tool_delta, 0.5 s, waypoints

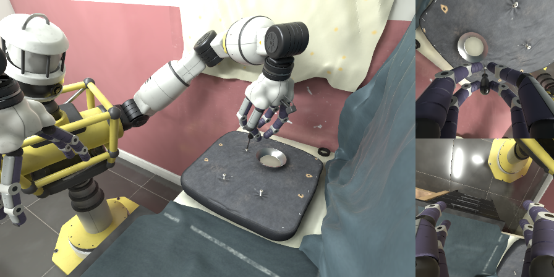R -446 455 445, 0 100 0, 24 0 97, 202, tips 29 -117 235, 29 116 235, -29 116 235, -29 -116 235. L 190 462 710, -5 97 22, -92 5 -39, 11, tips 29 19 235, 29 -18 235, -29 -22 235, -29 24 235. Camera 672, 0 58 82, 100 0 0

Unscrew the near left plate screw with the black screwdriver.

R500500500i500500500m500500500r500500500 L488523500495500611499t500500500i500500500m500548474r500450474
